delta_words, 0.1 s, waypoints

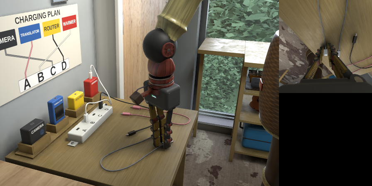R 71 435 685, 8 99 7, -63 -1 77, 15. Base. Camera 457, 0 39 92, 100 -1 0

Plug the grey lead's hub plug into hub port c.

R up 10 ccw 11 close 15 B500499500
